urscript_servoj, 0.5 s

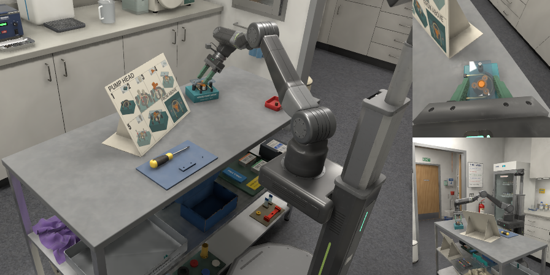R joints 18 69 31 39 83 83, 774 -136 98, 18 60 -78, 96 -28 0, 55. Torso joints 522. Base. Camera -496 1096 901, 59 -60 -54, -68 -73 6
servoj([0.3112, 1.1990, 0.5434, 0.6812, 1.4487, 1.4409])
rq_move(127)
set_torso([0.522])
set_base([0.000, 0.000, 0.0000])

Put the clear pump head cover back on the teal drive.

servoj([0.3118, 1.2067, 0.5439, 0.6819, 1.4425, 1.4354])
rq_move(149)
set_base([0.000, 0.000, 0.0001])
